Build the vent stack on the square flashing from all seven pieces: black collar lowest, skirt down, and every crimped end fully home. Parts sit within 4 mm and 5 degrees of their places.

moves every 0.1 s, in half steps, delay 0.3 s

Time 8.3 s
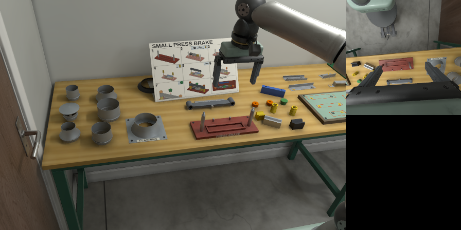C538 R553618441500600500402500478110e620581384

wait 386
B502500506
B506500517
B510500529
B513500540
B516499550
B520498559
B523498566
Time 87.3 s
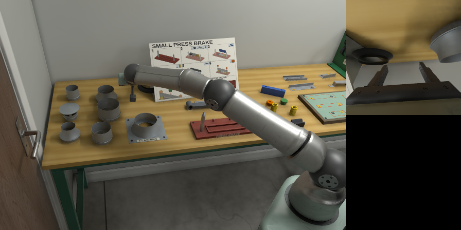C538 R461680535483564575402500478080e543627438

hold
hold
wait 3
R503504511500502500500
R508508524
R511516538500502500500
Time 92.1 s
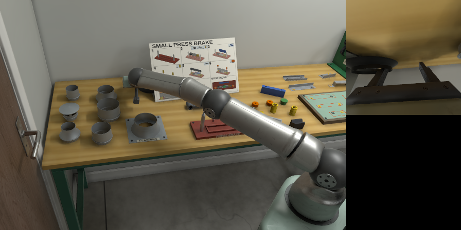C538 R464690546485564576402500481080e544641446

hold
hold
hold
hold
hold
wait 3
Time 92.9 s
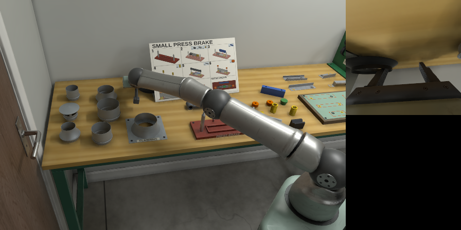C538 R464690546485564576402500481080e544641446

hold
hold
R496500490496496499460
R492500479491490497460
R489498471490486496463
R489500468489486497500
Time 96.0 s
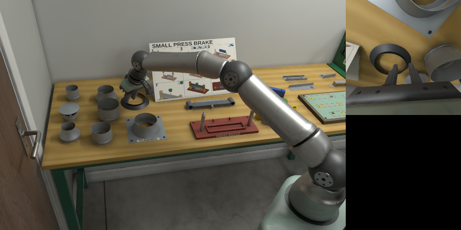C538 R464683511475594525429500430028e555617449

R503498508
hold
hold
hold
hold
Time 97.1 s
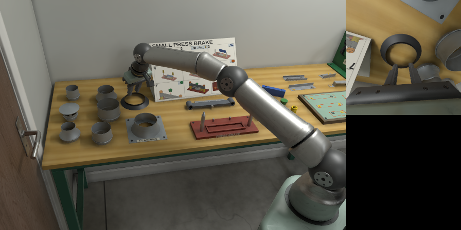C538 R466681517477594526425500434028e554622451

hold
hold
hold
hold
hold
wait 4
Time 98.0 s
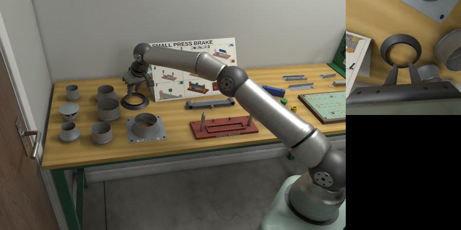C538 R466681517477594526425500434028e554622451

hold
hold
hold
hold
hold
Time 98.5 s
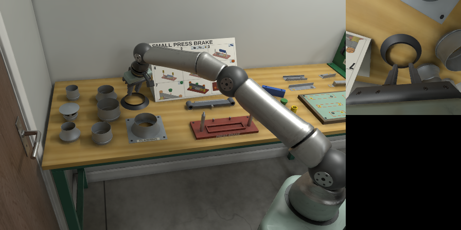C538 R466681517477594526425500434028e554622451

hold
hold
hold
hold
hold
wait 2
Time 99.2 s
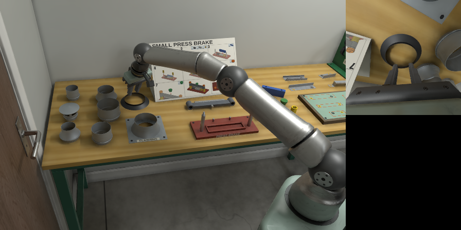C538 R466681517477594526425500434028e554622451

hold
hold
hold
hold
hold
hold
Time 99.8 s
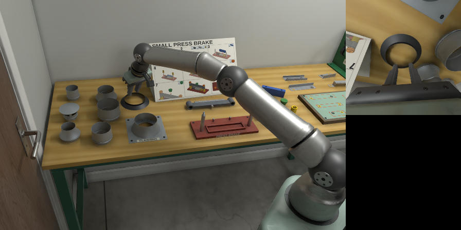C538 R466681517477594526425500434028e554622451

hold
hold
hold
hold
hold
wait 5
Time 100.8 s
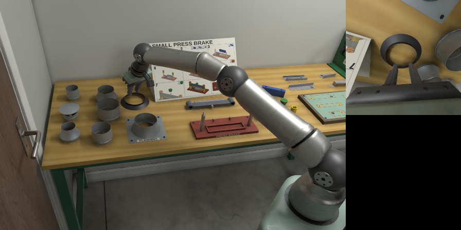C538 R466681517477594526425500434028e554622451

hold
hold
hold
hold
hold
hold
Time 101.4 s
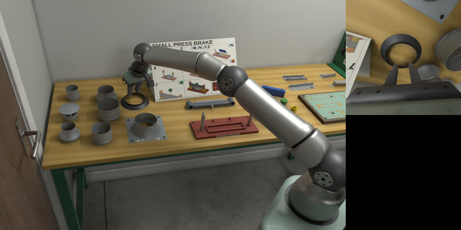C538 R466681517477594526425500434028e554622451

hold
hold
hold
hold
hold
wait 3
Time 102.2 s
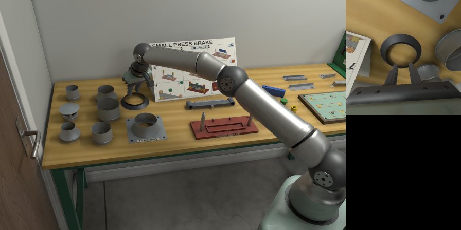C538 R466681517477594526425500434028e554622451

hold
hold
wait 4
R500500500500500500540
R500500500500500500540
R500500500500500500540
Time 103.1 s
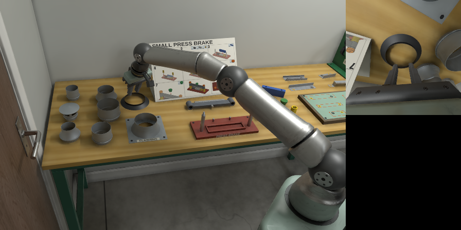C538 R466681517477594526425500434028e554622451

R500500500500500500540
R500500500500500500540
hold
hold
hold
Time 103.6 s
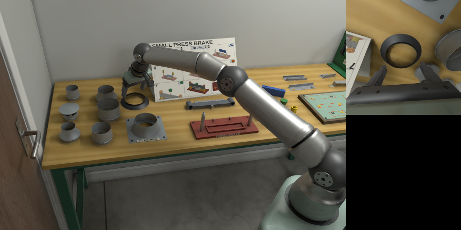C538 R466681517477594526425500434110e554622451

R500502500
R501514501
R506530503
R506538503
R503534503
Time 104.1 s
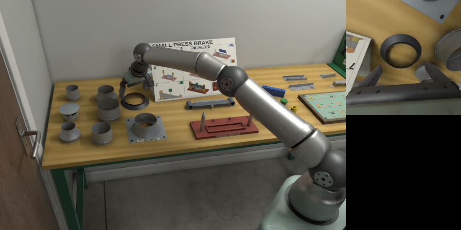C538 R466682517477594526425500434110e554622451

R501522501
hold
hold
hold
hold
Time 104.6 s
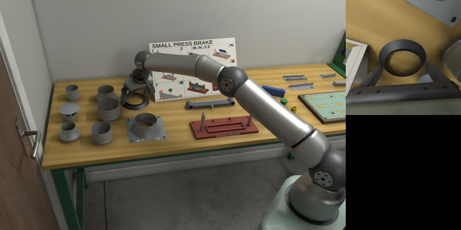C538 R467690517477594526425500434110e555623452

hold
hold
hold
hold
hold
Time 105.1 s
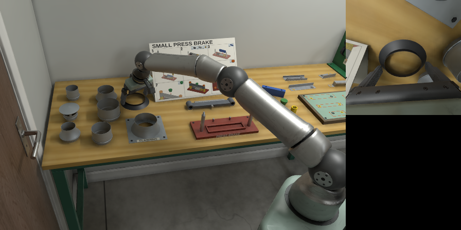C538 R467690517477594526425500434110e555623452

hold
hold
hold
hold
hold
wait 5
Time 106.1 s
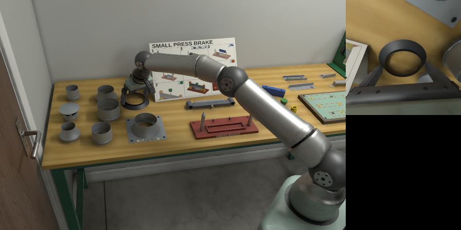C538 R467690517477594526425500434110e555623452

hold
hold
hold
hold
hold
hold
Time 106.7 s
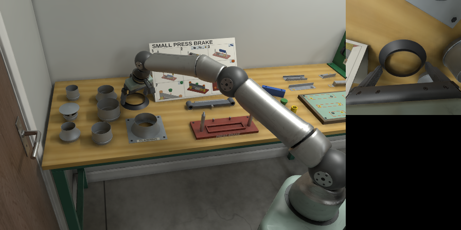C538 R467690517477594526425500434110e555623452

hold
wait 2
R500500500500500500460
R500500500500500500460
R500500500500500500460
R500500500500500500490
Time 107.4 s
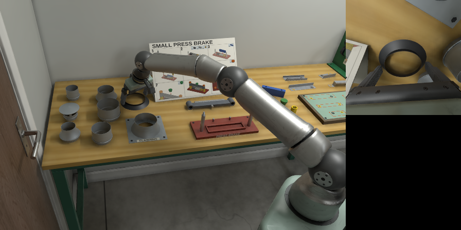C538 R467690517477594526425500434109e555623452

R500500500500500500490
R500500500500500500490
hold
hold
R500494500
R500480500
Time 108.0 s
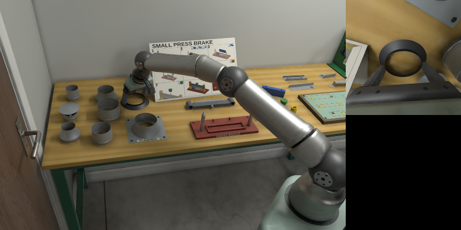C538 R467690517477594526425500434095e555623452

R503462494
R509444481
R517438464499496499500
R527446443499490499500
R533460424500488500500
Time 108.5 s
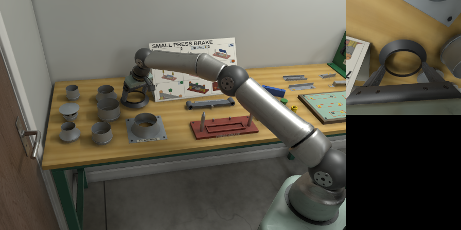C538 R467685517477594526425500434095e555621451

R535470414500488500500
R530482410499486499500
R527492407499486499500e542440465
R526498409500488500500
R523504415500490500500
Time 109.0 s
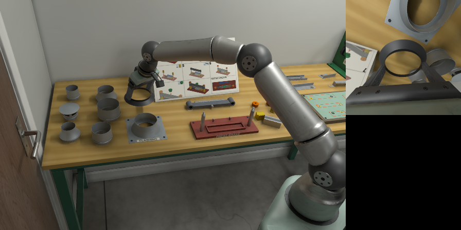C538 R475672497475594524431500427095e568593441

R518510426499494499500
R513514449499496499500
R508512472
R503506489
hold
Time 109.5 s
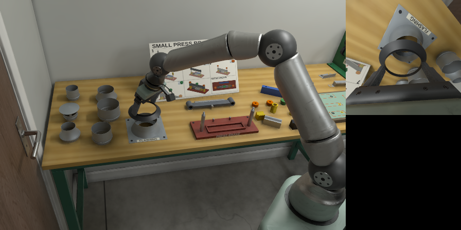C538 R481673475473594521438500421095e575582432

hold
hold
hold
hold
hold
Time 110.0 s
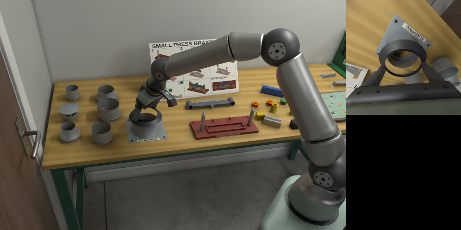C538 R482674472473594521439500421095e575582431

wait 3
R500502500
R500516500
R499534501
R499546501
R500550500
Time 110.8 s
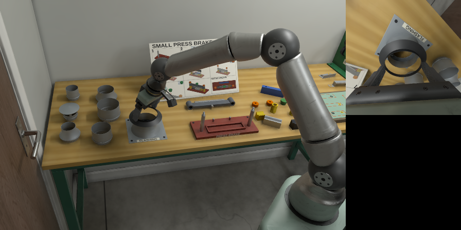C538 R482676472473594521439500421095e575582431

R499542499
R500530500
R500514500
hold
hold
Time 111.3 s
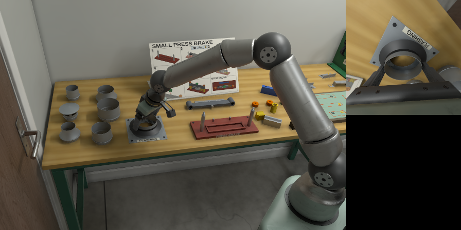C538 R482687472473594521439500421095e571586433

hold
hold
hold
hold
hold
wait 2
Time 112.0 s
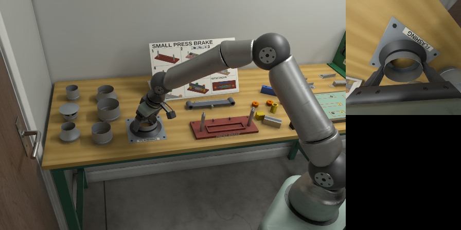C538 R482687472473594521439500421095e571586433

hold
hold
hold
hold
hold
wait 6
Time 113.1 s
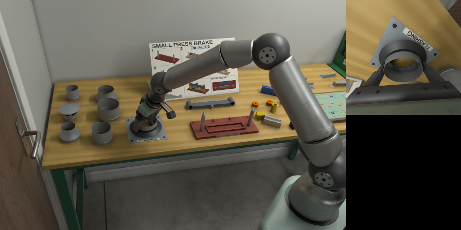C538 R482687472473594521439500421095e571586433

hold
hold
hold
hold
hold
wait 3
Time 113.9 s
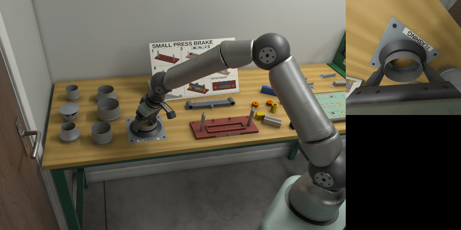C538 R482687472473594521439500421095e571586433

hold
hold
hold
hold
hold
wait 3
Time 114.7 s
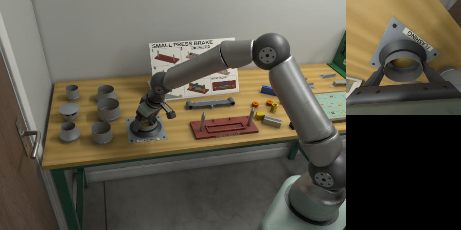C538 R482687472473594521439500421095e571586433

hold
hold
R499502499500500500515
hold
hold
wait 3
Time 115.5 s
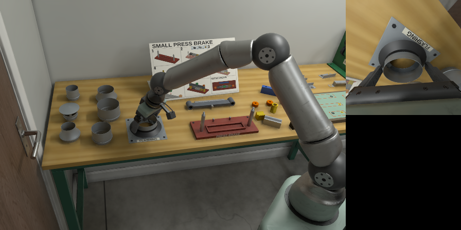C538 R482688472473594521439500421110e571586433

R500496500
R500486500
R500472500
R499460501
R493454504
R471462513501500501500
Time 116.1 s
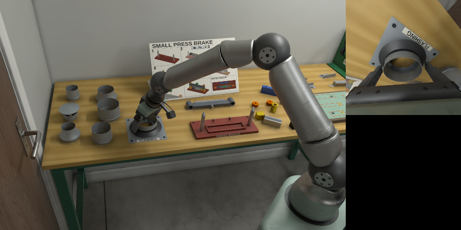C538 R482685472473594521439500421110e572585432

R444474524
R424486530503500506500
R413490536506500508500
R412492540507500510500
R412496540507500510500
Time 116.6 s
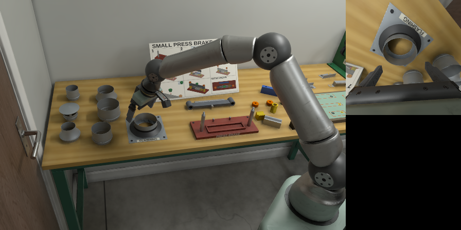C538 R475676475472594522439500421110e570587433

R416492542507500510500
R423492537506500508500
R444496530
R462502519503500503500
R482502510
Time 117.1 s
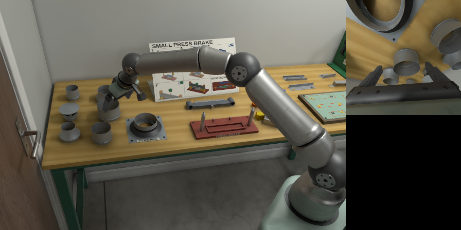C538 R449673487464589527439500421110e551610437

R494500503
hold
hold
hold
hold
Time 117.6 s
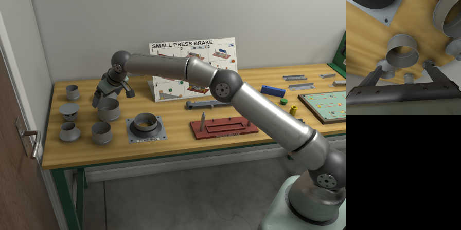C538 R442673491463588528439500421110e547618438

hold
hold
hold
hold
hold
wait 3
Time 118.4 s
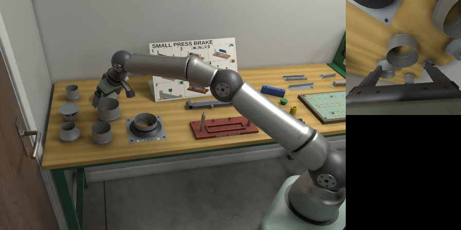C538 R442673491463588528439500421110e547618438

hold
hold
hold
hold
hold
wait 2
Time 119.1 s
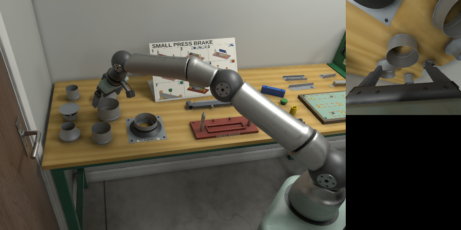C538 R442673491463588528439500421110e547618438

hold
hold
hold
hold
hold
